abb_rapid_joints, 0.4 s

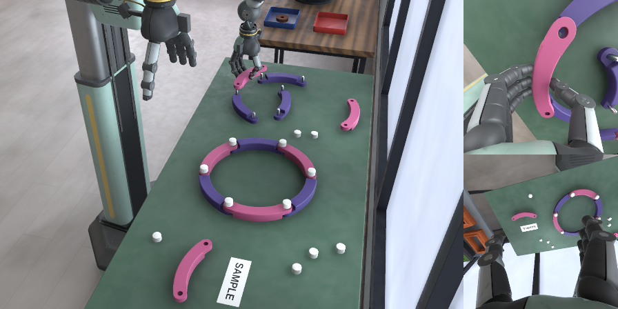R joints 1 136 3 110 -75 44 27, 398 -468 439, 0 0 -100, 0 100 0, 126, tips 0 -75 145, 23 74 147, 0 74 147, -23 74 147. L joints 92 48 -126 135 -64 -21 -24, 310 226 62, -3 1 -100, 97 -26 -3, 25, tips 0 22 144, 23 -19 146, 0 -21 146, -23 -20 146. Torso joints 812. Base. Camera 853 -1231 934, -30 72 -62, 92 38 1
T_ROB_R: MoveAbsJ [1.2,136.0,3.3,109.7,-75.0,44.3,26.8], vmax, fine, tool0;
T_ROB_R: g_MoveTo 126.1;
T_ROB_R: Set_thumb [0.0,-75.3,145.1];
T_ROB_R: Set_index [23.0,73.6,146.7];
T_ROB_R: Set_middle [0.0,73.6,146.7];
T_ROB_R: Set_ring [-23.0,73.6,146.7];
T_ROB_L: MoveAbsJ [91.9,48.2,-125.8,134.5,-63.9,-21.1,-24.0], vmax, fine, tool0;
T_ROB_L: g_MoveTo 25.0;
T_ROB_L: Set_thumb [0.0,21.7,144.2];
T_ROB_L: Set_index [23.0,-19.4,145.8];
T_ROB_L: Set_middle [0.0,-21.0,146.2];
T_ROB_L: Set_ring [-23.0,-19.6,146.3];
Set_torso [811.7];
Set_base [0.0,0.0,0.0];

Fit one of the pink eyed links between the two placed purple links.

T_ROB_R: MoveAbsJ [1.3,136.0,3.3,109.7,-75.0,44.3,26.8], vmax, fine, tool0;
T_ROB_L: MoveAbsJ [89.6,48.6,-124.8,133.7,-64.2,-22.4,-26.0], vmax, fine, tool0;
T_ROB_L: g_MoveTo 10.0;
T_ROB_L: Set_thumb [0.0,8.3,139.7];
T_ROB_L: Set_index [23.0,-12.5,143.8];
T_ROB_L: Set_middle [0.0,-11.7,144.0];
T_ROB_L: Set_ring [-23.0,-12.6,143.6];
